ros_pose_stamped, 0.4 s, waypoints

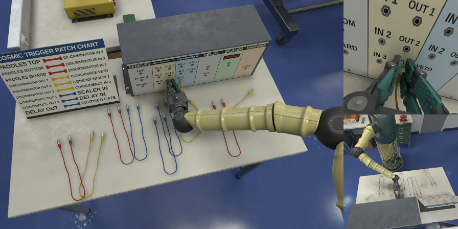R 1008 -468 97, 82 -46 -34, -49 -87 0, 11. Camera 594 -68 989, 31 -31 -90, -67 -74 2
pose: {position: {x: 1.0084, y: -0.4679, z: 0.0968}, orientation: {x: 0.793, y: -0.209, z: 0.554, w: 0.144}}
gripper: {position: 0.0105}

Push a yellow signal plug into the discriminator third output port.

pose: {position: {x: 1.0200, y: -0.4748, z: 0.0977}, orientation: {x: 0.792, y: -0.209, z: 0.555, w: 0.144}}
gripper: {position: 0.0000}
